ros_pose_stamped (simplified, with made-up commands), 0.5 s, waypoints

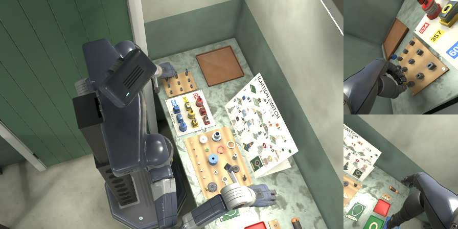R 380 -445 445, 0 0 -100, 100 0 0, 96, tips 15 -12 123, 21 106 124, 4 106 125, -13 107 122, -28 104 102. L 279 378 54, 0 35 -94, -100 -1 0, 2, tips 15 -39 124, 24 -56 125, 6 -56 125, -10 -40 65, -21 -39 58. Base. Camera 23 -690 1838, 11 42 -90, 96 -29 -2
right_pose: {position: {x: 0.3804, y: -0.4453, z: 0.4448}, orientation: {x: -0.707, y: -0.707, z: 0.000, w: 0.002}}
right_gripper: {position: 0.0960}
right_thumb: {thumb_x: 0.0149, thumb_y: -0.0120, thumb_z: 0.1231}
right_index: {index_x: 0.0211, index_y: 0.1056, index_z: 0.1242}
right_middle: {middle_x: 0.0039, middle_y: 0.1063, middle_z: 0.1253}
right_ring: {ring_x: -0.0126, ring_y: 0.1067, ring_z: 0.1216}
right_little: {little_x: -0.0281, little_y: 0.1044, little_z: 0.1022}
left_pose: {position: {x: 0.2788, y: 0.3775, z: 0.0545}, orientation: {x: -0.700, y: 0.691, z: 0.124, w: 0.126}}
left_gripper: {position: 0.0018}
left_thumb: {thumb_x: 0.0151, thumb_y: -0.0389, thumb_z: 0.1242}
left_index: {index_x: 0.0237, index_y: -0.0557, index_z: 0.1250}
left_middle: {middle_x: 0.0064, middle_y: -0.0556, middle_z: 0.1250}
left_ring: {ring_x: -0.0097, ring_y: -0.0401, ring_z: 0.0645}
left_little: {little_x: -0.0212, little_y: -0.0394, little_z: 0.0583}
base: {forward: 0.0000, left: 0.0000, turn_left: 0.000}

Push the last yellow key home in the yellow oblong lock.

right_pose: {position: {x: 0.3805, y: -0.4454, z: 0.4445}, orientation: {x: -0.707, y: -0.707, z: 0.000, w: 0.002}}
left_pose: {position: {x: 0.2792, y: 0.3779, z: 0.0651}, orientation: {x: -0.700, y: 0.694, z: 0.119, w: 0.121}}
left_gripper: {position: 0.0000}
left_thumb: {thumb_x: 0.0162, thumb_y: -0.0494, thumb_z: 0.1204}
left_index: {index_x: 0.0227, index_y: -0.0497, index_z: 0.1229}
left_middle: {middle_x: 0.0055, middle_y: -0.0505, middle_z: 0.1226}
left_ring: {ring_x: -0.0096, ring_y: -0.0400, ring_z: 0.0595}
left_little: {little_x: -0.0204, little_y: -0.0400, little_z: 0.0541}
base: {forward: 0.0000, left: -0.0001, turn_left: 0.000}
